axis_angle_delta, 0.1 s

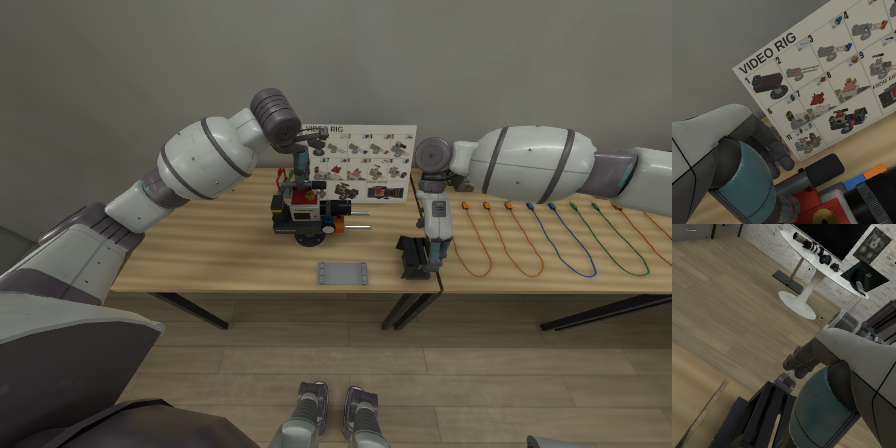R 467 -200 157, 0 0 -100, -99 -14 0, 119, tips 22 -14 151, 34 130 154, 9 130 154. L 608 192 226, -20 -3 -98, -96 -18 20, 32, tips 21 -32 153, 34 -84 155, 9 -84 154. Base. Head 8 54. Camera 101 10 717, 58 8 -81, 14 -99 0

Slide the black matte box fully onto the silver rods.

right position: 0.1 0.0 -0.4; rotation: 0.00 0.00 1.00 0.2; thumb: 0.0 0.4 0.1; index: 0.0 -0.2 0.1; middle: 0.0 -0.1 0.0
left position: 0.0 0.0 0.3; gripper: 3.2; thumb: 0.0 0.0 0.0; index: 0.0 0.0 0.0; middle: 0.0 0.0 0.0
base: 0.0 0.0 0.0
